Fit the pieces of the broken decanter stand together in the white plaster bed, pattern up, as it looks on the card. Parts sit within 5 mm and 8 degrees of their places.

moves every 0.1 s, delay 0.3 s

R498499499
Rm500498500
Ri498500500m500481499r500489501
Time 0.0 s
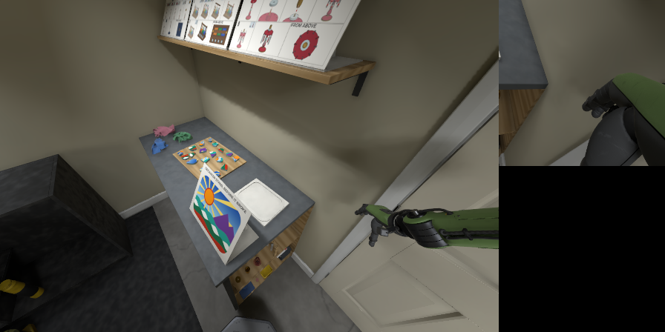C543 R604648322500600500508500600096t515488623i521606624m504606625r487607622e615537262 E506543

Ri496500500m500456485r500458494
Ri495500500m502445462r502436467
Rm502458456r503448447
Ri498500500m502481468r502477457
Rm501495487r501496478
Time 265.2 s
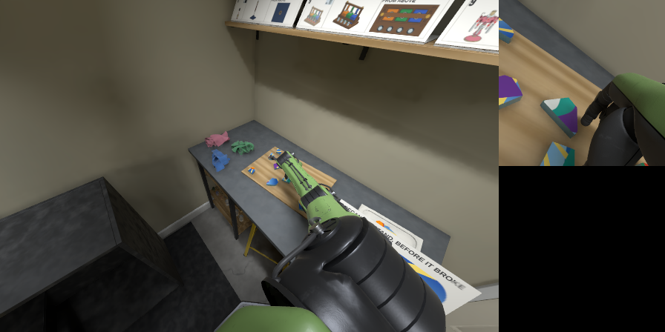C546 R557680406504600503570495571039t515509625i515584625m506543575r490540566e554615315 E460545

R499501500500500500500
R499502500
R499507500499500500500
R499512500498500501500
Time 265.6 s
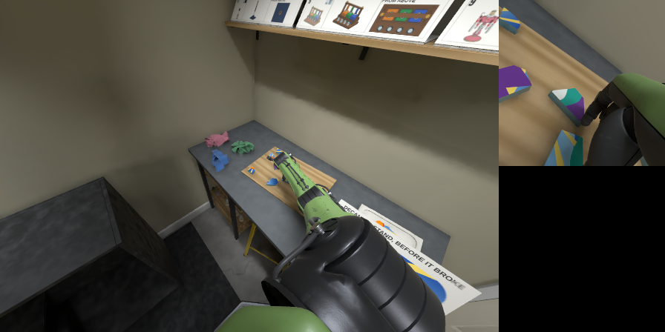C546 R555682405503600500571498570039t515509625i515584625m506543575r490540566e552615316 E460545

R499513500499499501500
R499511499501499501500
R499508499
R499505499501500501500
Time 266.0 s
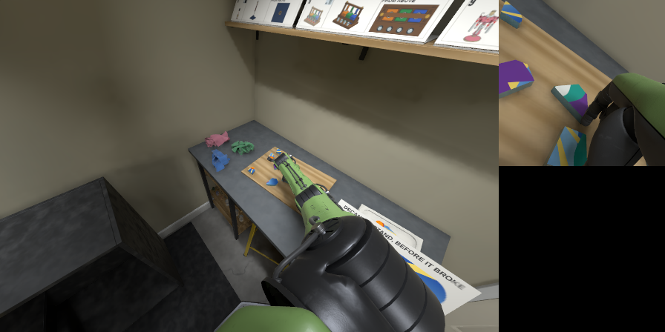C546 R555685405501600499571500571039t515509625i515584625m506543575r490540566e550615317 E460545

hold
hold
hold
Rt500503500i500496500
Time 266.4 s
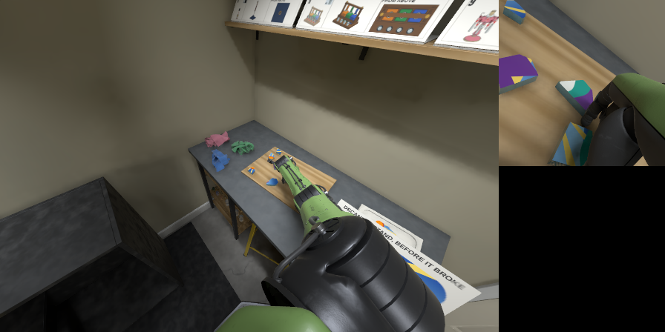C546 R555687405500600500570500571039t515509625i515584625m506543575r490540566e549615317 E460545

Rt500511500i500488500
hold
Rt500510500i500495500
Rt500500499m500500499
Rt501504499i501494499m500500497r500501498
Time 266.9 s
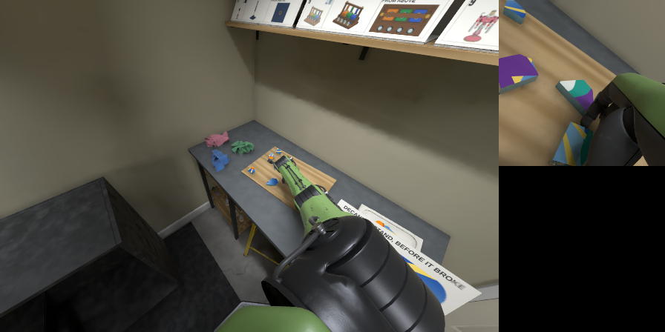C546 R555687405500600500570500571034t515512625i515579625m506543575r490540566e549615316 E460545

Rt501508499i501488498r500500497
Rt501509499i501489498m500500497
Rt501512498i501488498m500500497r500500497
R499498500500500499500t501513498i501488498m500500497r500500497
R499493500m500500497
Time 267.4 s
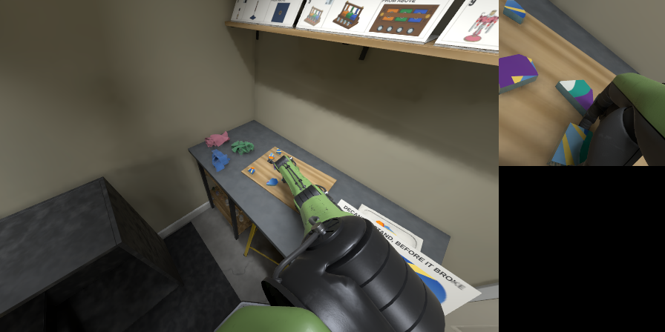C546 R555687405500600500570500571028t515515624i516575625m506543572r490540564e549615316 E460545

R498487500499500498500m500500497r500500497
R498484500499501497500
R498488500t500512499m500500497r500501497
hold
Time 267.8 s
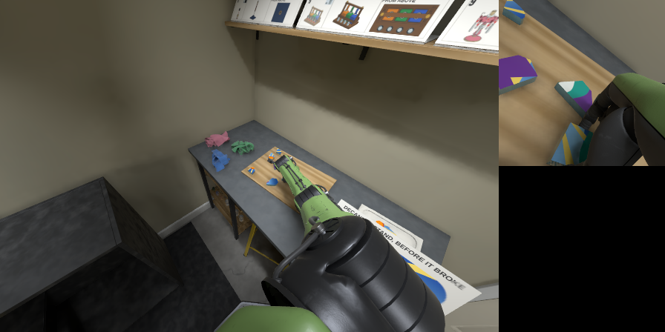C546 R555686405501600500570499571028t515516624i515574625m506543569r490540561e550615316 E460545

Rm500500497r500501498
hold
hold
Rt500512498m500502499r500501499
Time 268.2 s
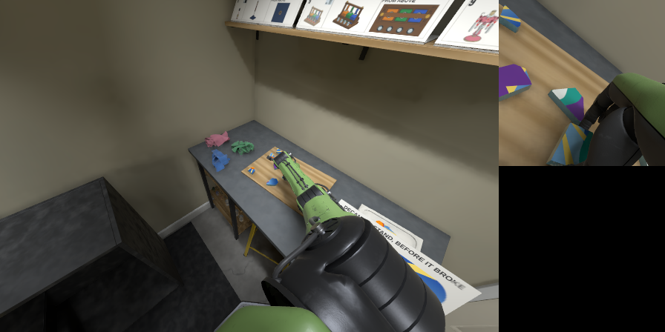C546 R555681405503600499571498571028t515516624i515574625m506543565r490541558e551615316 E460545

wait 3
R498498500
R498492500e499491502
R499486500e498484502
R499485500e498482502
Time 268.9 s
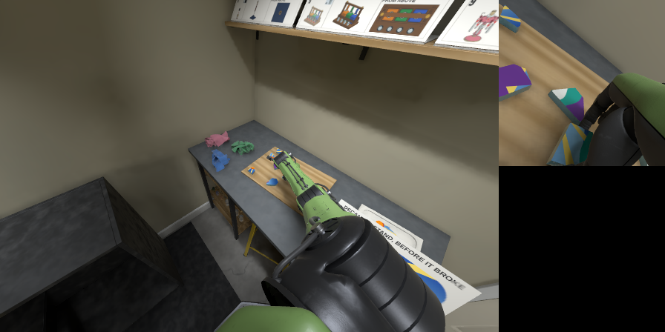C546 R555681405503600499571498571029t515516624i515574625m506545563r490542556e551615316 E460545

R499491499e499488501
hold
hold
hold
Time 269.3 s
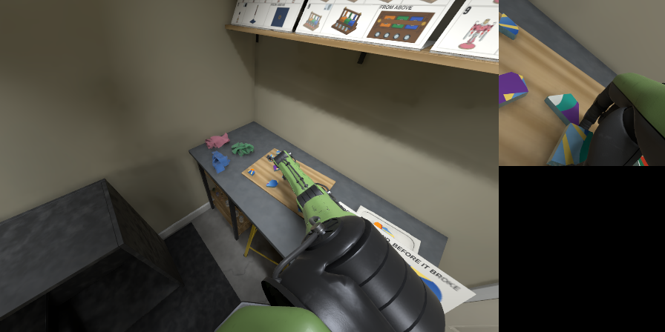C546 R555681405503600499571498571029t515516624i515574625m506545563r490542556e551615316 E460545

hold
R501497498500505500500
R503495496500510501500
R506494493501516502500
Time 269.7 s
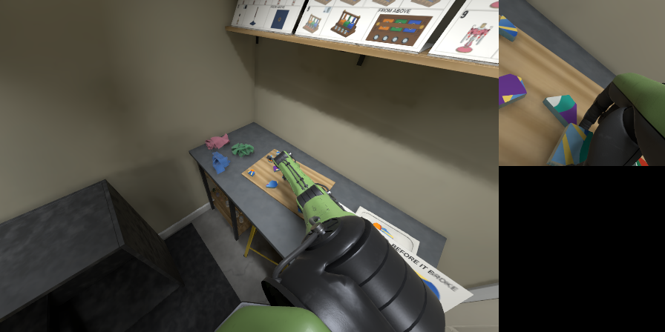C546 R555681405503600499571499571029t515516624i515574625m506545563r490542556e551615316 E460545

R506495490501521502500
R506498486500524502500
R505501482500525502500
R503506478500525501500
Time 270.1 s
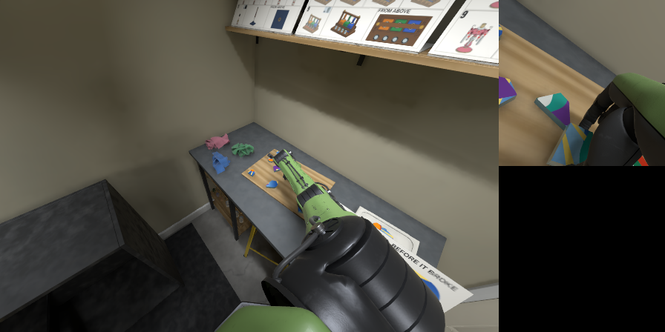C546 R556680403501600499579500561029t515516624i515574625m506545563r490542556e551614317 E460545

R501509476500525501500
R500512474500526500500
R499513473499525499500
R499512474499523498500
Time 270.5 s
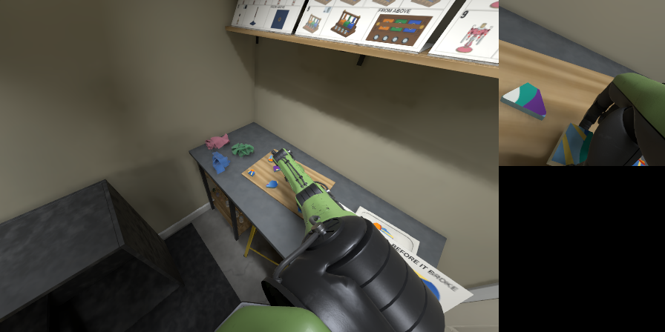C546 R559680397498600500595502530028t515516624i515574625m506545563r490542556e550614317 E460545

R499510476500520497500
R499508480500516497500
R499506485500511498500
R499503492500506499500
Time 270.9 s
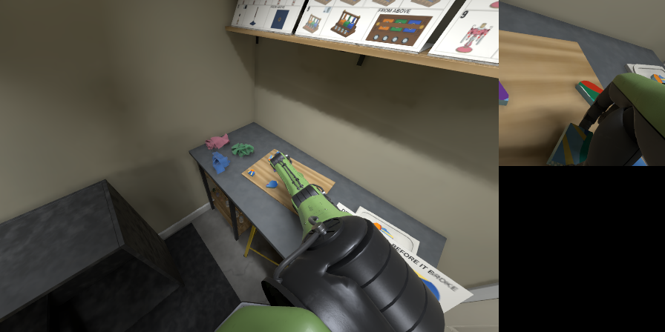C546 R559685386499600500600501496028t515516624i515574625m506545563r490542556e547616317 E460545

hold
hold
hold
R498504500500500501500
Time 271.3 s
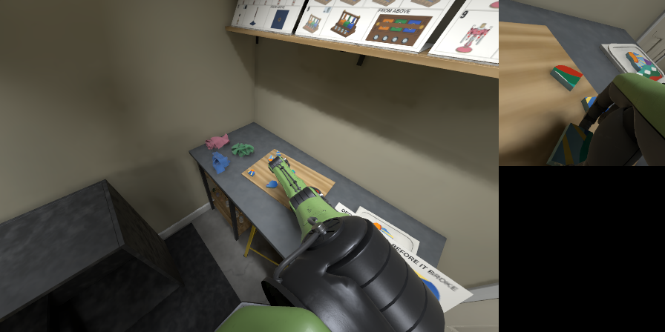C546 R559687380502600500598498478028t515516624i515574625m506545563r490542556e546617316 E460545

R498509499
R498511499500500502500
R499511499
R499507500
R499504500501500501500
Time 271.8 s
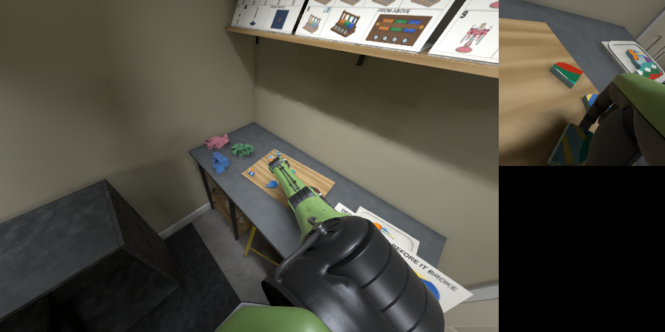C546 R559689380501600500598499478028t515516624i515574625m506545563r490542556e545617316 E460545

hold
hold
hold
Rt500506499i501494499
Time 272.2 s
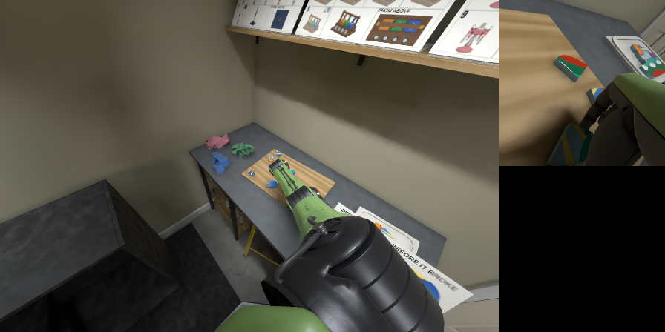C546 R559692380500600500598500478028t515516624i515574625m506545563r490542556e543617317 E460545

R500500499500500500500t500501500i500499500
Rt500499500i500502500
Rt500497500i500503500
Rt500496500i500504500
Rt500496500i500505500m500499503r500499502
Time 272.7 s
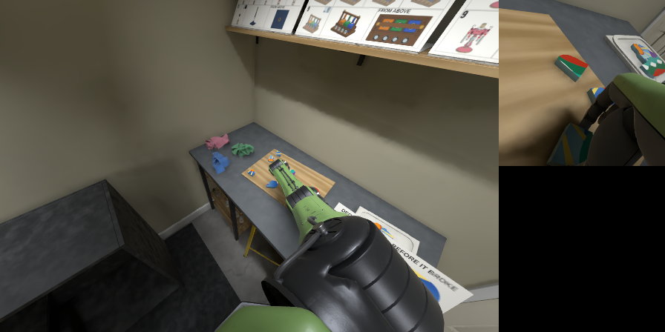C546 R559692380499600500598501478030t515515624i515575625m506545563r490542556e543617317 E460545

Rt500498500m500499506r500499505
Rr500499506
R499499500t500501500m500500506r500499506
R499496500500500499500m500500505r500499505
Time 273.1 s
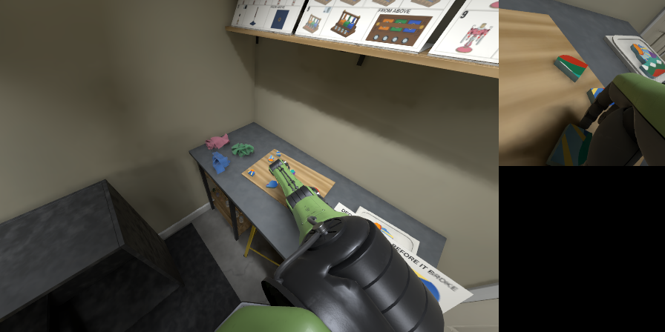C546 R559692380500600500598500478035t515512624i515579625m506545563r490542556e543617317 E460545

R499491499m500499505r500499504
R499487499499500498500
R499488499r500500501
R499494499499500499500
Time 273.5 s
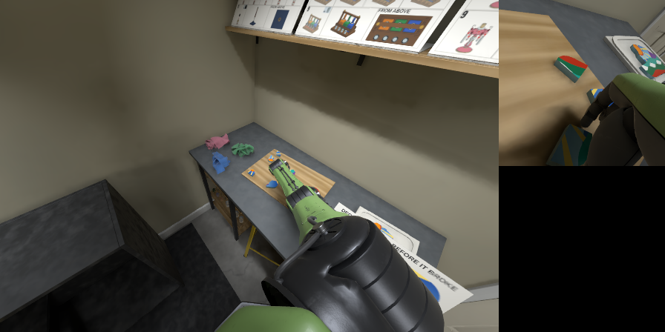C546 R559691380500600500598500478036t515512624i515582625m506544571r490540564e543617317 E460545

R499499499
hold
hold
R503496508504495500500t500498500i500502500
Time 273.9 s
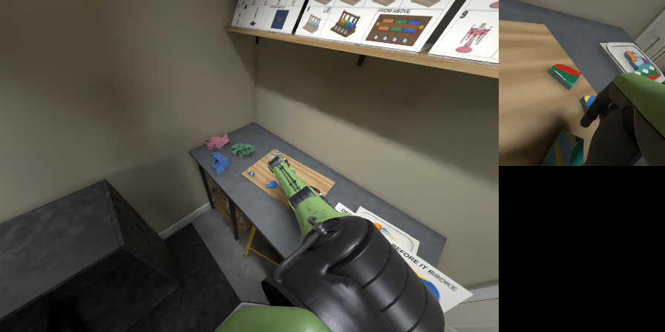C546 R559687380502600499598498478035t515512624i515582625m506543574r490540566e545617316 E460545

R507492518507489500500
R513487527510483500500
R515484532512479499500
R516482533513476497500
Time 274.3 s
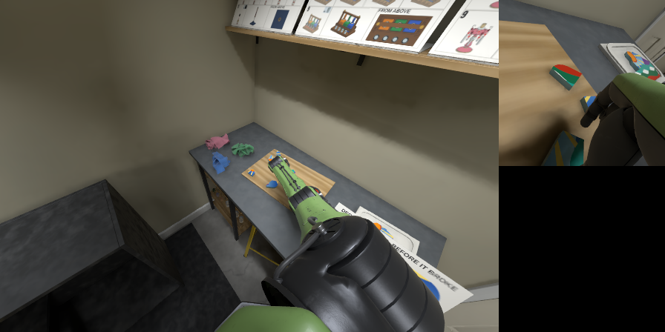C546 R559686381502600501598498480036t515512624i515582625m506543574r490540566e546617316 E460545

R515482531513474496500
R513482528512473495500
R511483524511473494500
R510484520510472493500
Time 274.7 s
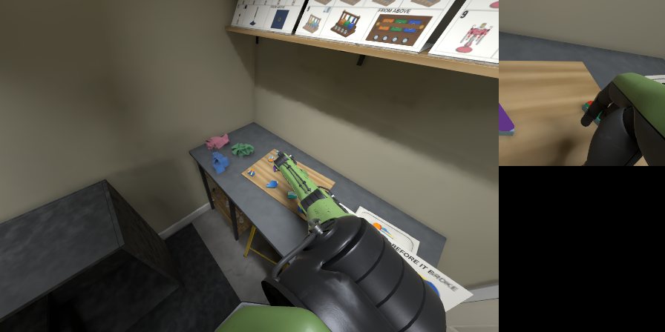C546 R565680394501599516600498508038t515510624i515583625m506543574r490540566e556616313 E460545

R509485516509472492500
R506486513508472492500
R504488510507472492500
R502489506505472491500
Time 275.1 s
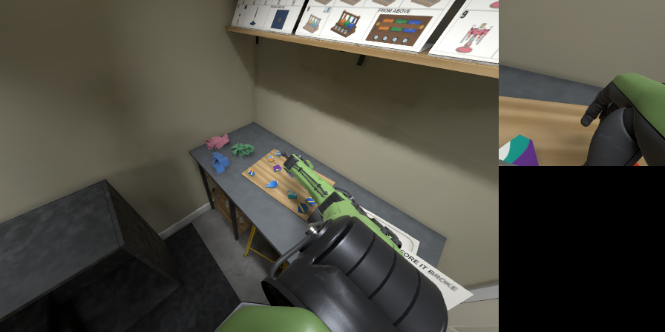C546 R570672405499595532589486544038t515510624i515583625m506543574r490540566e568614309 E460545

R501490503504472491500
R499491499503472491500
R498493496502472491500
R497494493501472492500
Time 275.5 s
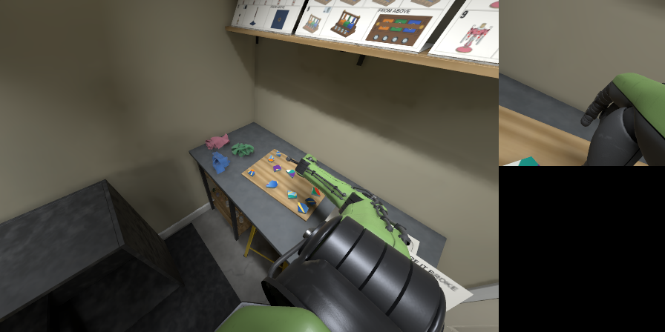C546 R572667410496592539562471573038t515510624i515583625m506543574r490540566e580607305 E460545

R497494490501471492500
R496493487500471492500
R495493485499472491500
R495493483498472492500
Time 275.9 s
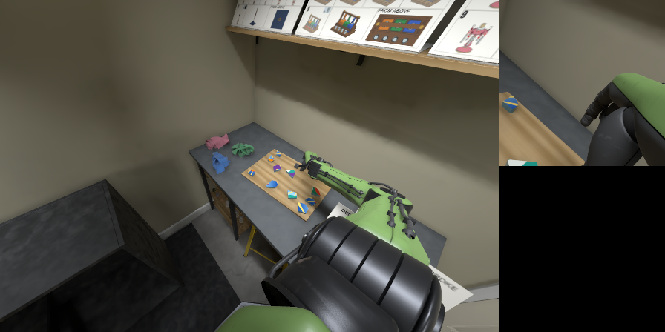C546 R572663410492591540525463589038t515510624i515583625m506543574r490540566e589599304 E460545

R494492481497471492500
R494491480496471492500
R494490479495472492500
R493489479494472493500
